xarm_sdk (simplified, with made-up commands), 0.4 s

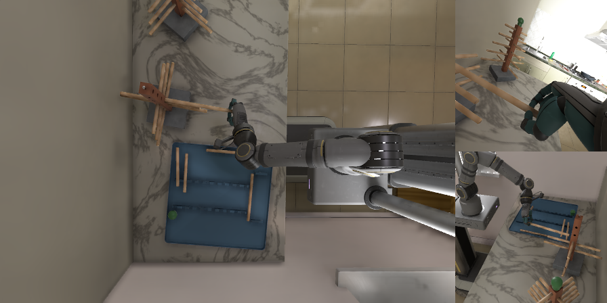R 491 -152 219, 31 -21 -93, -19 -97 15, 1, tips 14 29 90, 16 47 91, 6 38 52. Base. Camera 519 -45 1106, -3 3 -100, -100 0 3
arm.set_servo_cartesian([490.8, -152.1, 219.3, 170.7, -20.2, -8.1])
arm.set_gripper_position(8)
arm.move_thumb(14.1, 29.3, 89.6)
arm.move_index(15.6, 47.4, 91.1)
arm.move_middle(5.6, 37.9, 52.3)
base.move(0.0, 0.0, 0.0)

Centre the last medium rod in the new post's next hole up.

arm.set_servo_cartesian([500.8, -152.2, 218.8, 170.8, -21.2, -8.9])
arm.set_gripper_position(0)
arm.move_thumb(18.1, 46.3, 79.6)
arm.move_index(19.0, 31.6, 79.9)
arm.move_middle(5.6, 37.4, 53.0)
base.move(0.0, -0.1, 0.0)
